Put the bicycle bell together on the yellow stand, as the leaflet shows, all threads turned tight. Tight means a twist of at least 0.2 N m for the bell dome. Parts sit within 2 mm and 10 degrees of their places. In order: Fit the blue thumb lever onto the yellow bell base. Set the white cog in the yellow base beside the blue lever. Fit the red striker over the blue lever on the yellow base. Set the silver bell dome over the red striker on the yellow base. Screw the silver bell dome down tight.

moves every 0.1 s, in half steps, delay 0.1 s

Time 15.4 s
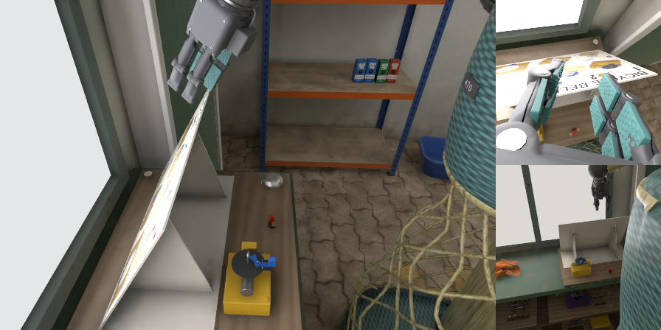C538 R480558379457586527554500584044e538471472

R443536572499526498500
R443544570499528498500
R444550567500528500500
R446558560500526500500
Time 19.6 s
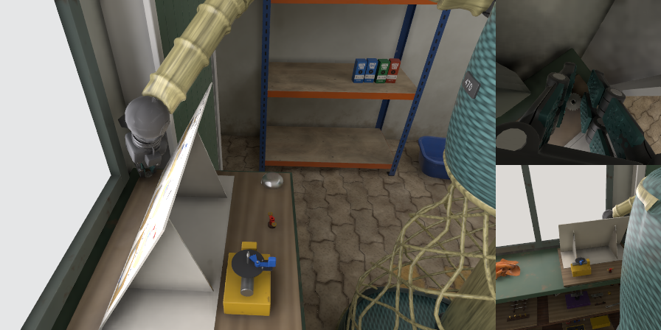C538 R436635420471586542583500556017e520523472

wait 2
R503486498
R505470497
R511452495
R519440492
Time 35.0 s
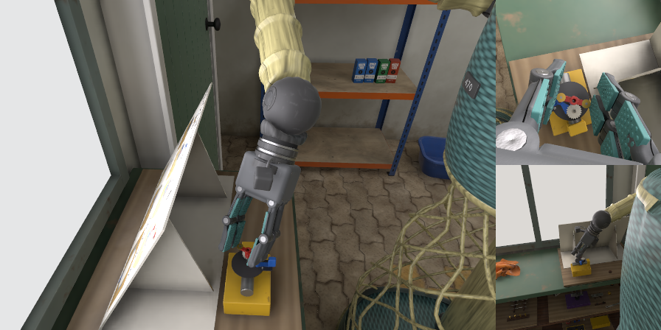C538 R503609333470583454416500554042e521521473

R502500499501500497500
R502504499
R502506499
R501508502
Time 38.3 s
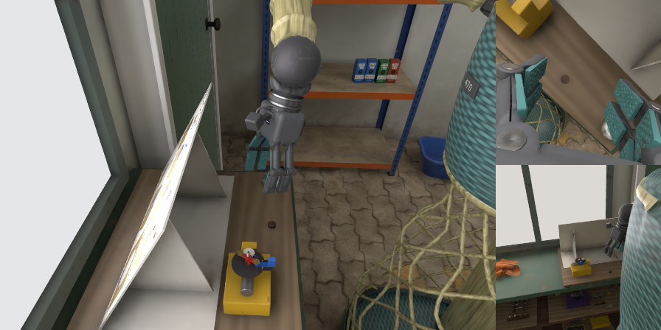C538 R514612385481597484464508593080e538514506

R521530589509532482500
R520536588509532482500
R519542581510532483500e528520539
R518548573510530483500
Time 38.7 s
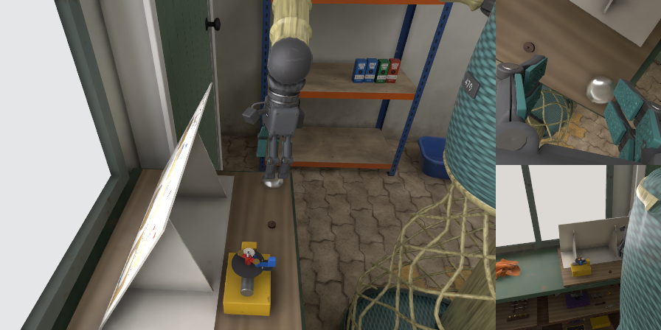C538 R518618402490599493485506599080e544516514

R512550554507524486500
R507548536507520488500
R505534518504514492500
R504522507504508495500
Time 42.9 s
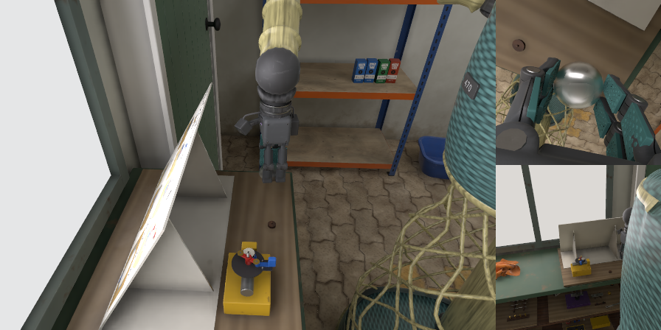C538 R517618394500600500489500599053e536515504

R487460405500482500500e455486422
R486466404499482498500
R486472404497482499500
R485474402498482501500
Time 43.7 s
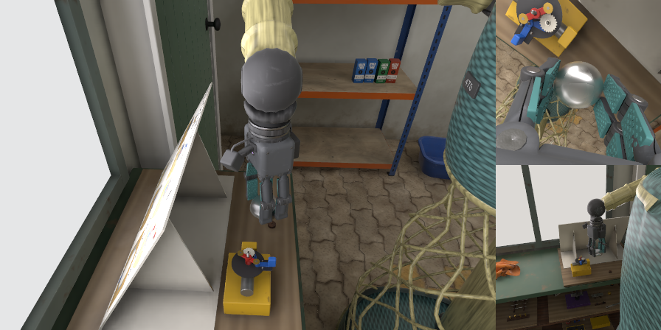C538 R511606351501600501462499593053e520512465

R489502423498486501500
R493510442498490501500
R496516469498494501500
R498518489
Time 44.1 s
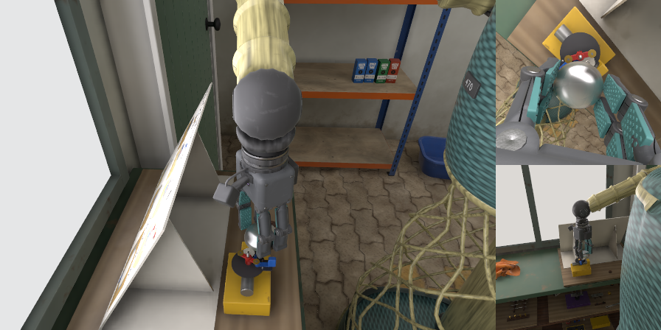C538 R509608338500600500455500589053e517514452

hold
hold
R502500499
hold
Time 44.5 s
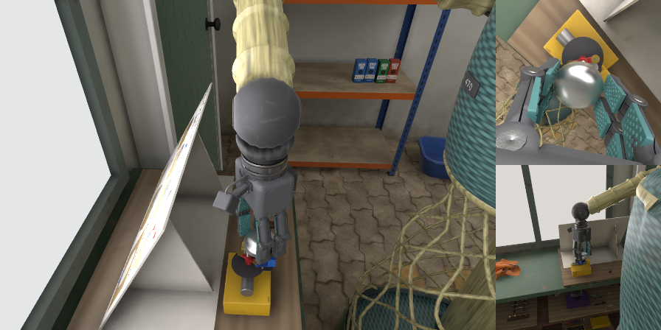C538 R509609338500600500455500589053e516515452

R500500500
hold
hold
R500498500
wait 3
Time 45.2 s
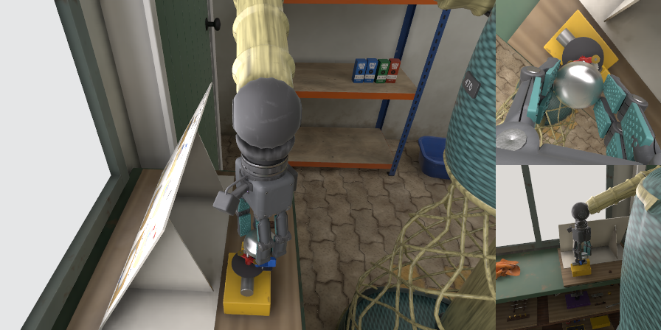C538 R509609338500600500455500589053e516515452

R489502495
R478506488
R476514485
R479520487
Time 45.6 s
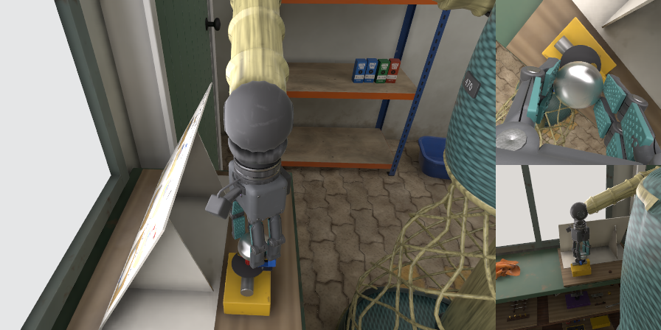C538 R506611336500600500455500589053e516517450

R488520493
R496516498
R500512500
R500508500
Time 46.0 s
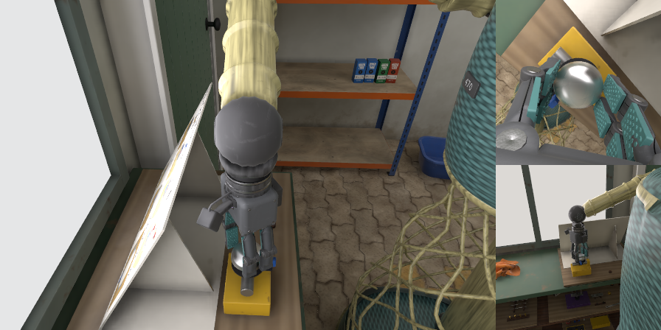C538 R504614335500600500455500589053e515519448

R500506500
R500502500
hold
hold
R500502500500542500500e500502500
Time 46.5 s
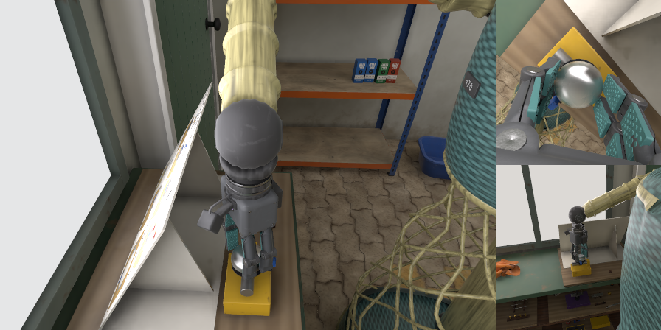C538 R504615335500600500455500589053e515519448

R500502500500586500500
R500502500500600500500
R500502500500602500500
R500502500500594500500
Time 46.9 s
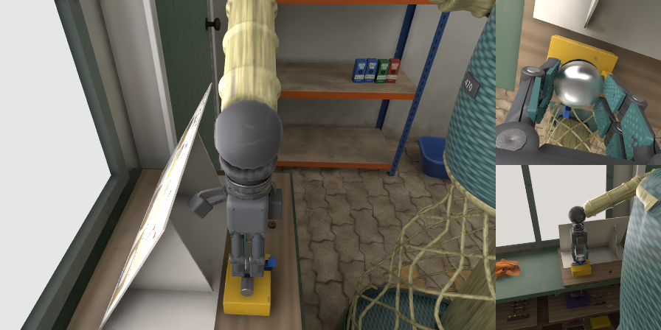C538 R504615335500600500523500597053e516517447

R500502500500582500500e501494497
R501502502500562500500
R501502502500540500510
R501502502500520500507
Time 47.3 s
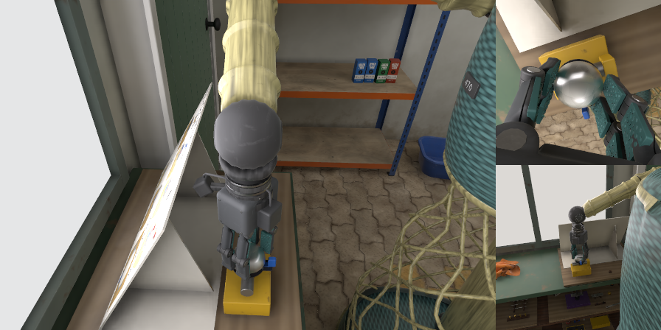C538 R504615335500600500566500575057e516516447

hold
hold
R499496498500500500500
R499482498
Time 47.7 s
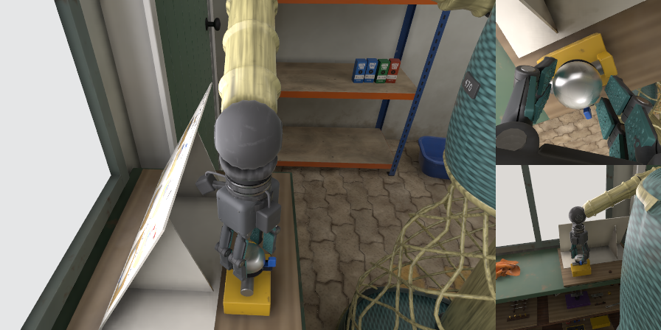C538 R504615335500600500568500573060e516516447

R502470499500494500482
R502476499500456500500
R502492499502418499500
R500500500502402499500e497520507
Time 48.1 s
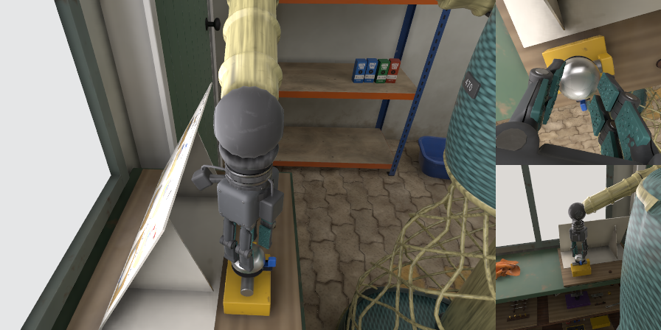C538 R504610335500600500541500591042e516514448

R500500500500398500500
R500500500500396500500
R500500500500396500500
R500500500500398500500e499516506
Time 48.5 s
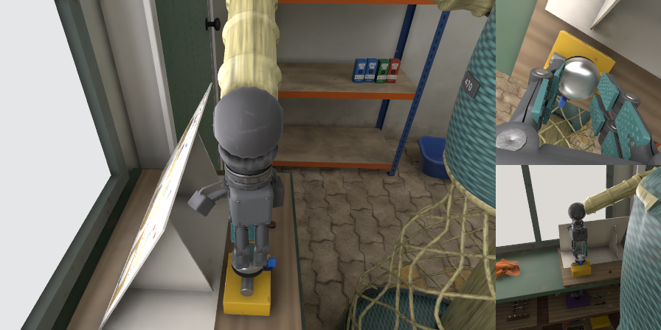C538 R504610335500600500474500597042e516517449

R500500500500398500500
R500500500500398500500
R500500500500398500500
R502500499502398499500e498514501
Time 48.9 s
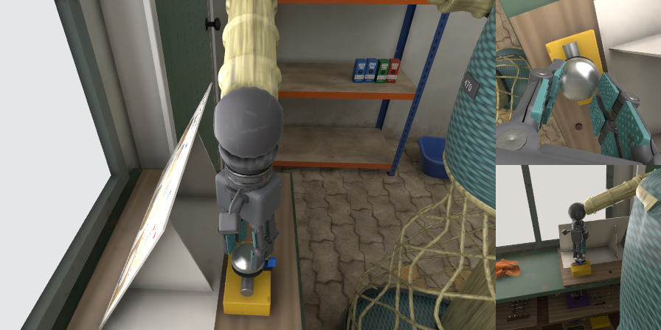C538 R504611335500600500409500542042e516520450

R500500500502398499500
R500500500500398500500
R500500500500398500500
R500500500500398500500e499510503
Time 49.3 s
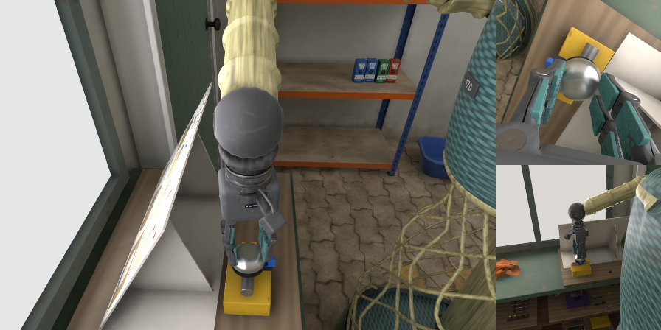C538 R504611335500600500406500466042e515522450

R500500500500398500500
R500500500500398500500e499512503
R500500500502398499500
R502500499502398499500
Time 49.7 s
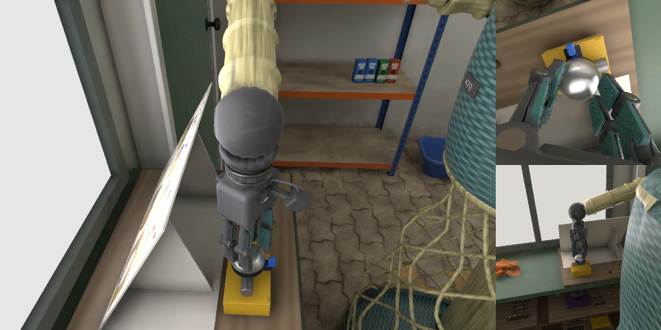C538 R504611335500600500457500410042e515524451

R502498499500396500500
R500500500500398500488e500510507
R500500500500398500500
R500500500500398500500
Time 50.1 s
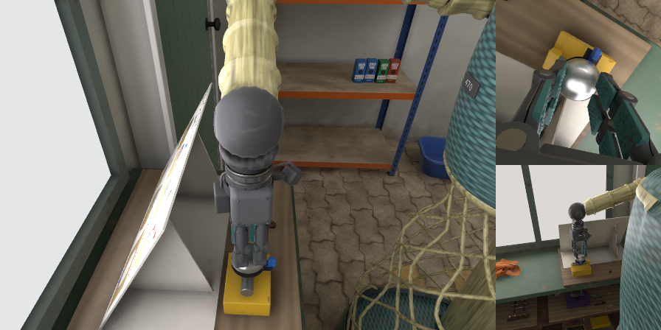C538 R504611335500600500524500403031e515525451

R500500500500398500500e500506500
R502500499502400499500
R502506499500434500500
R499512498
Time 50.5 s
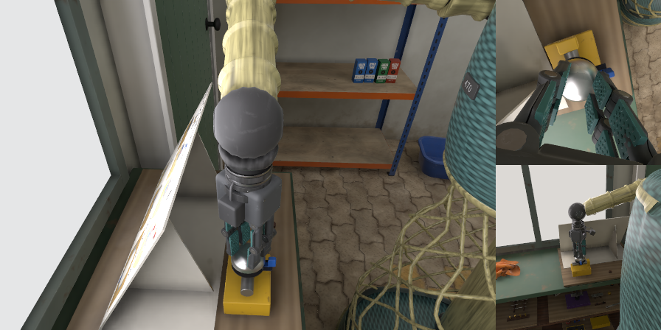C538 R504611335500600500584500446030e515527452

R500512500500528500500
R500512500500574500500e499510498
R500512500500598500500
R500512500500604500500
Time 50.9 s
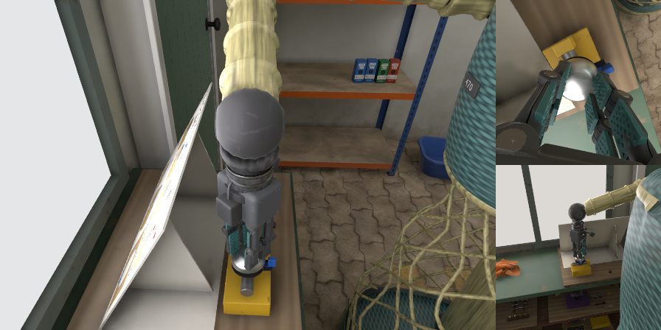C538 R504611335499600500554500416030e515527451

R500512500500604500500
R501512502499604498500
R501512502499604498500
R501512502500602500500e500504500
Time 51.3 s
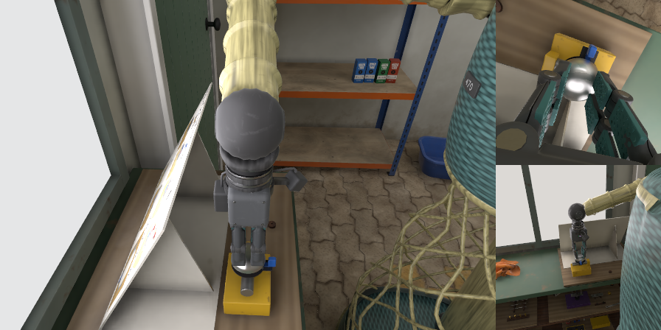C538 R504611335500600500480500402031e515525451

R501512502500602500500e499508503
R501512502499602498500
R503512501499602498500
R503512501500604500500
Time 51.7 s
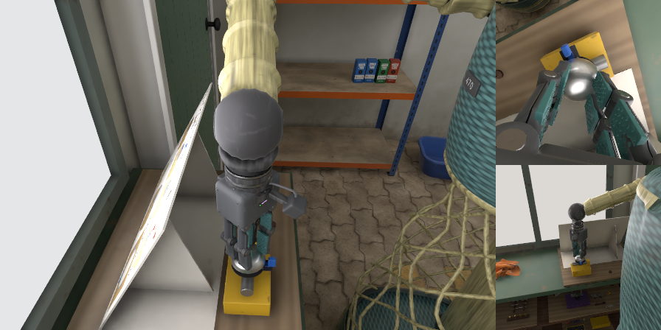C538 R504611335500600500418500442031e515525451

R503512501500604500500
R502512499500602500500
R502512499500604500500e500502500
R502512499500604500500e500504500
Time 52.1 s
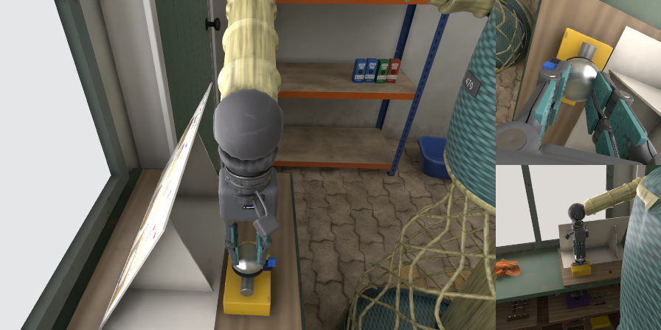C538 R504611335500600500401500515031e515523450

R502512499500602500500
R502512499498602501500
R502512499498604501500
R502512499500604500497
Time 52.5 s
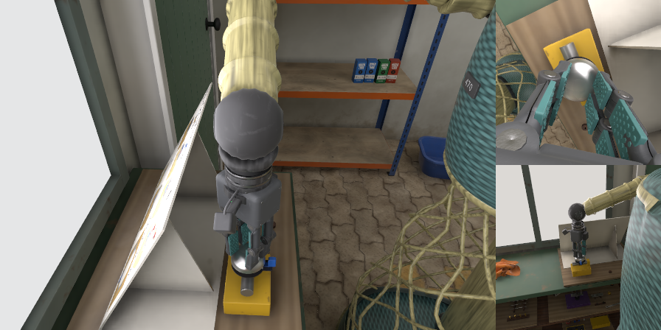C538 R504611335500600500440500580031e515521450

R502512499500602500496e499500496
R502512499500602500509e499504498
R500512500500602500500
R500512500500602500500
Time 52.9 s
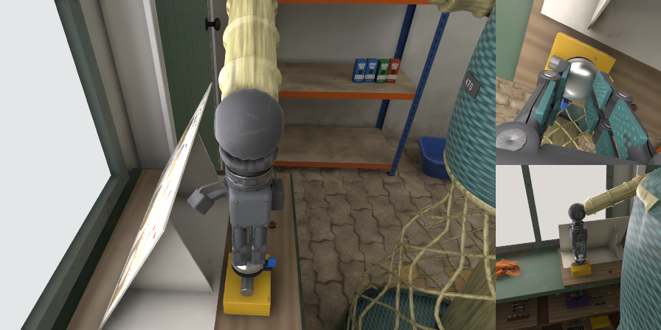C538 R504611335500600500511500599030e515520449

R500512500500602500500
R500512500500602500490
R500512500500570500500
R500512500502528499500
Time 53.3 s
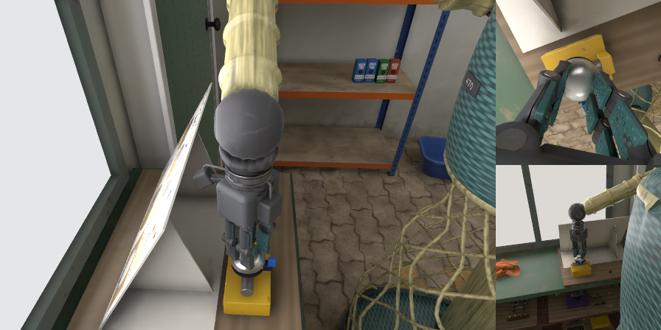C538 R504611335500600500570501571023e516517449

R500514500502506499507
hold
hold
hold
hold
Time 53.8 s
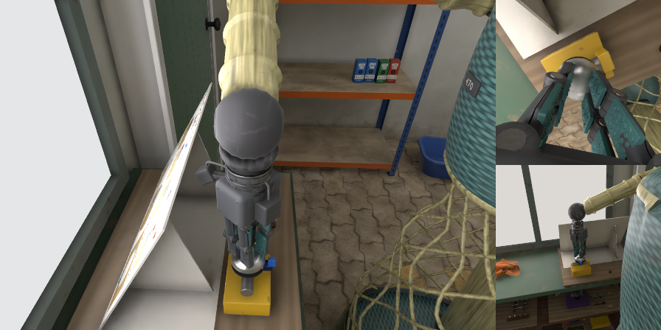C538 R504611335500600500571500570021e516517448

hold
hold
R500512500500502500500
hold
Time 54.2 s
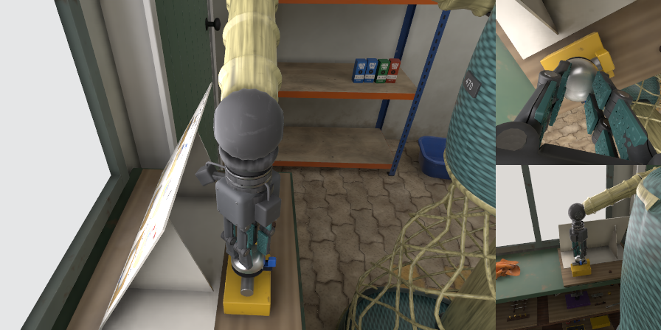C538 R504611335500600500571500570030e516517448

hold
hold
R499500498500500500500
hold
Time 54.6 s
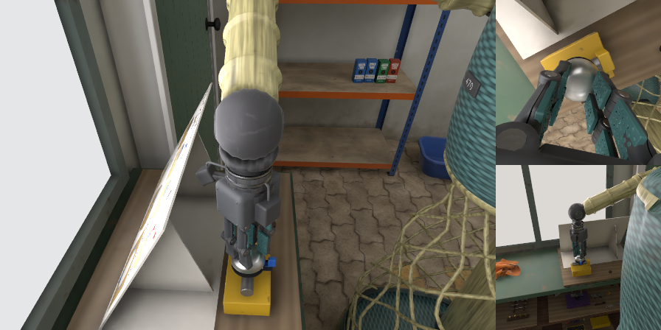C538 R504611335500600500571500570030e516517448

R500502500
hold
hold
R502500499500500500508
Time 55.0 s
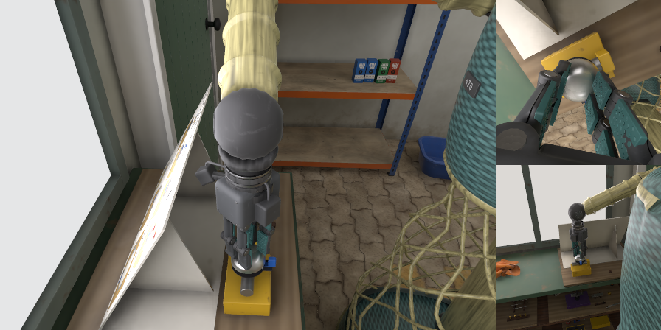C538 R504611335500600500571500570030e516517448

R503496501500494500512
R503496501500458500500
R500498500500418500500
R500500500502400499500e498518504
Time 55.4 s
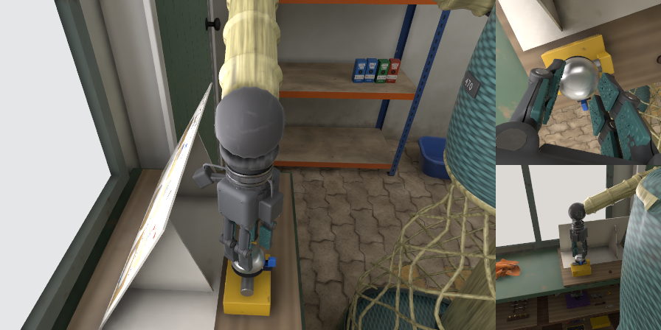C538 R504610335500600500545500589042e516517449

R500500500502398499500
R500502500500396500500
R500500500500396500500
R502500499500398500500
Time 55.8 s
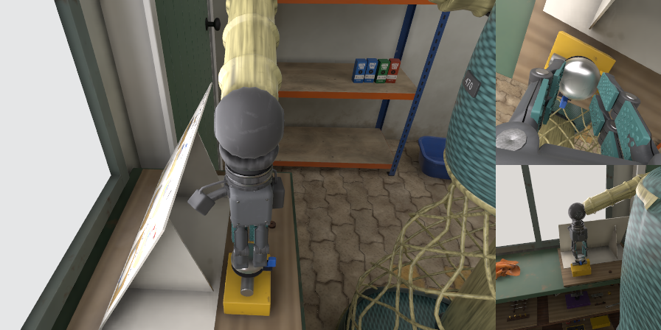C538 R504611335500600500469500595042e515520450

R499500498500398500500e498518501
R500500500502398499500
R500500500502398499500
R500500500500402500500
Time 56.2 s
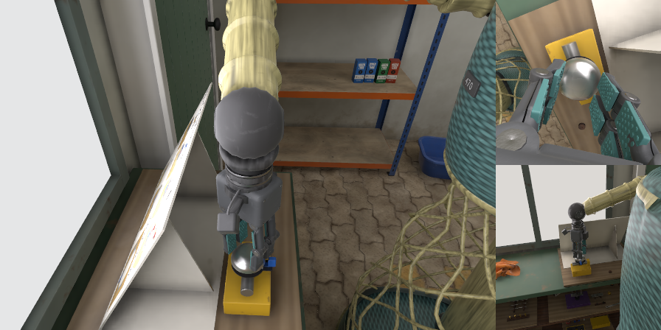C538 R504611335500600500411500546042e515522450

R500500500500402500500e499512503
R500500500500402500500
R500500500502400499500
R500500500502400499500
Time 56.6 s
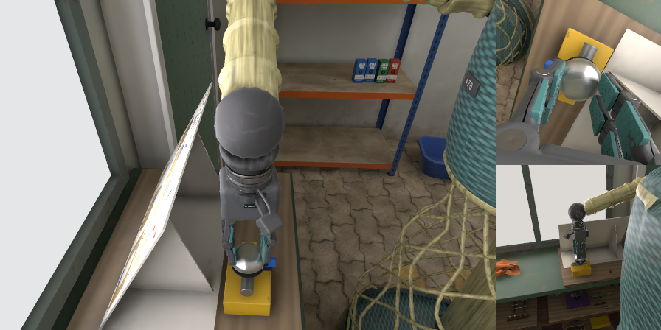C538 R504611335500600500404500473042e515523450

R502500499500402500500e499512503
R500500500500402500500
R500500500500402500500
R500500500502402499500
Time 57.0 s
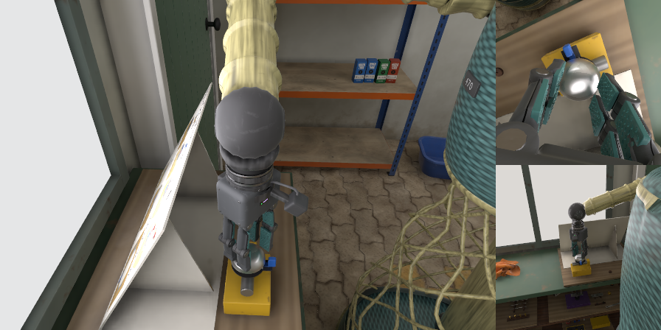C538 R504611335500600500448500414042e515525451

R502500499502402499500e499512503
R502500499500402500500
R500500500500400500488
R500500500502402499500
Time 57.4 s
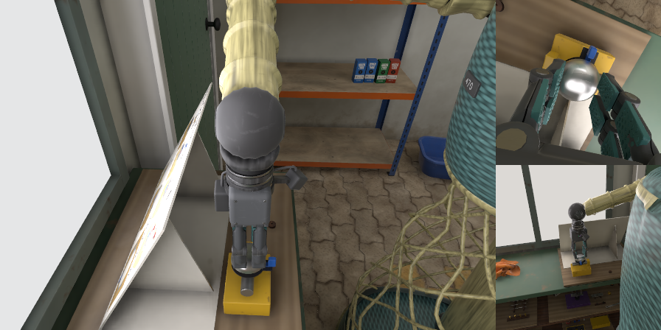C538 R504611335500600500520500402040e515526451

R502500499502402499500e500506500
R500500500500402500500
R498502501500408500500
R500506500500442500500
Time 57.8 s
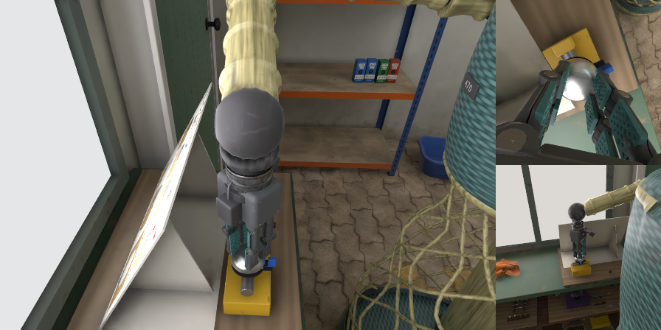C538 R504611335500600500581500441030e515527452

R502512499500488500500
R502512499500540500500
R502512499500580500500e499512498
R502512499500598500500
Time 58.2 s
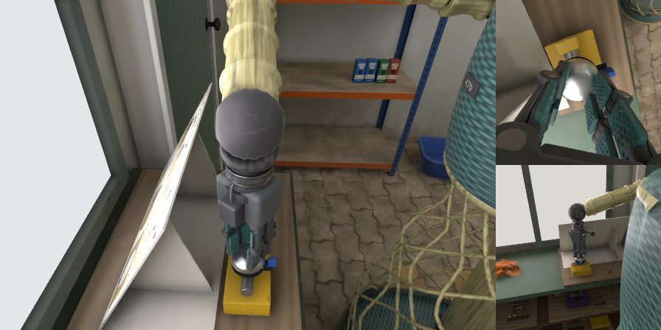C538 R504611335499600500566500425030e515528452

R500512500500604500500
R500512500500604500500
R500512500499604498500
R500512500499604498500
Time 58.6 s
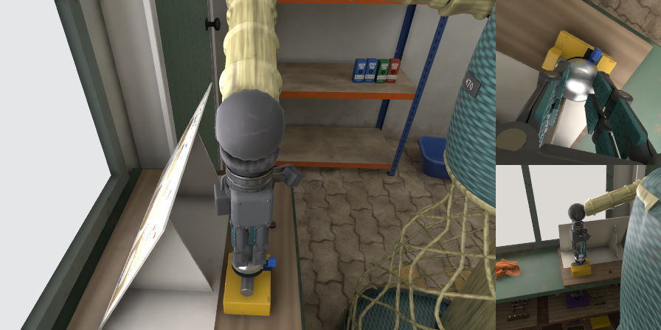C538 R504611335500600500495500400030e515527451

R503512501500602500500e500504500
R503512501500604500500e500504500
R503512501500602500500e499506503
R502512499500604500500
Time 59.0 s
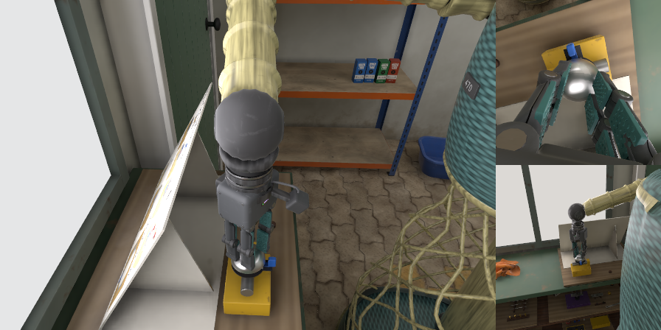C538 R504611335500600500428500431030e515526451

R502512499500604500500
R503512501498604501500
R503512501498602501500
R503512501499602498500
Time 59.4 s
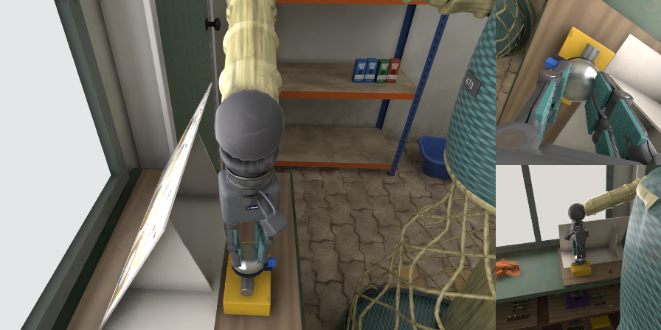C538 R504611335499600500400499501030e515524451

R501512502499604498500e500504500
R503512501500604500500e500504500
R503512501500604500500e499504496
R503512501500602500500e499504498
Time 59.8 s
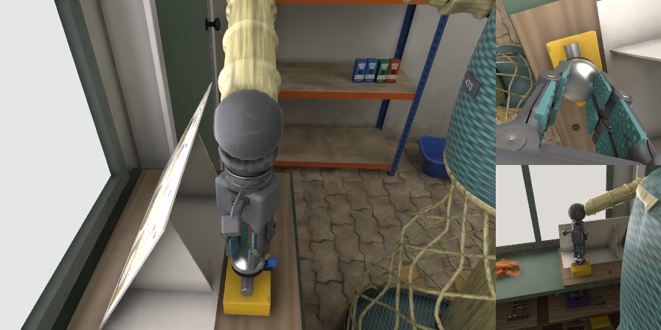C538 R504611335500600500429500570030e515524450

R503512501500602500500
R503512501500604500500
R503512501500604500500
R503512501500604500500
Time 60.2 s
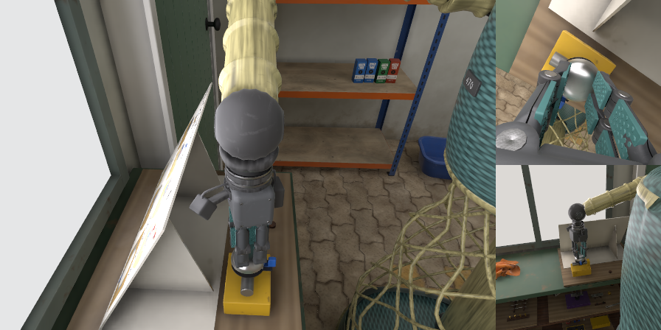C538 R504611335499600500497500600030e515522450

R503512501499604498500
R502512499499604498500
R502512499500596500500
R502512499500560500500
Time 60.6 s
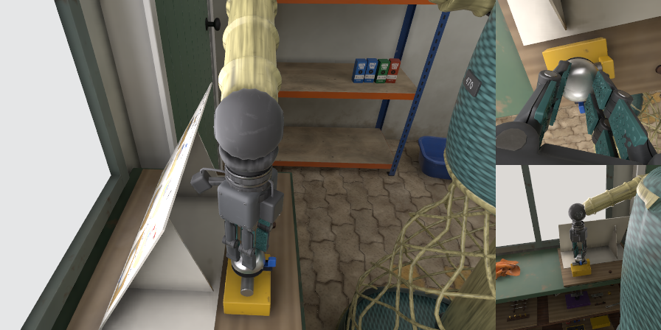C538 R504611335499600500566500575030e515520449

R502512499500522500500
hold
hold
R502504499499502498508e499510503
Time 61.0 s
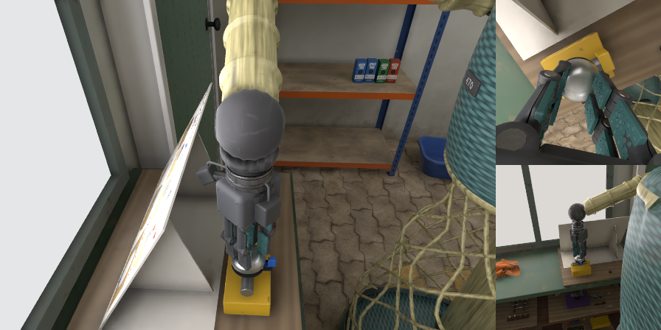C538 R504611335499600500572500569030e515519449

R502498499499494498512e501506504
R502496499500458500500e501504504
R500496500500422500500
R500498500502404499500
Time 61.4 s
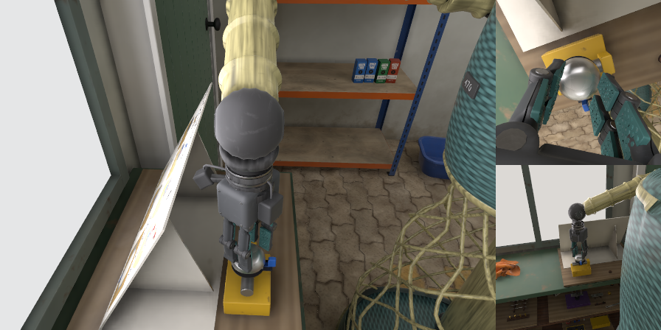C538 R504611335500600500555500583042e515520450

R500500500502400499500e498514501
R500500500500400500500
R500502500500400500500
R500500500500398500500
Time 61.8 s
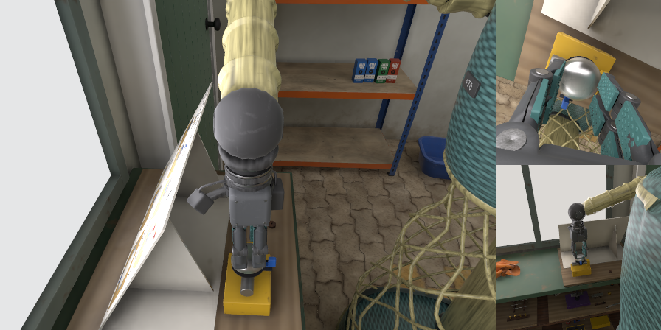C538 R504611335500600500474500597042e515522450

R502500499500400500500e499512503
R500500500500400500500
R500500500502400499500
R500500500502400499500
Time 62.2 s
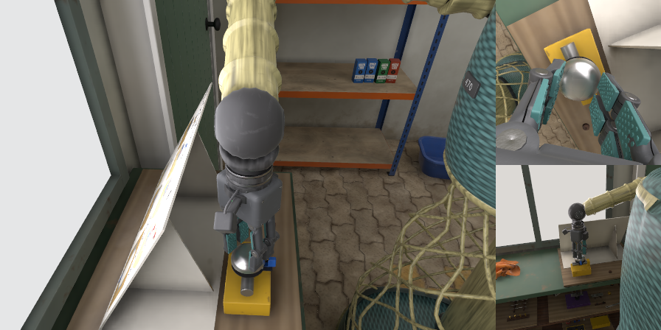C538 R504611335500600500414500551042e515524451

R502500499500400500500e499512503
R500500500500398500500
R500500500500400500500
R500500500500400500500
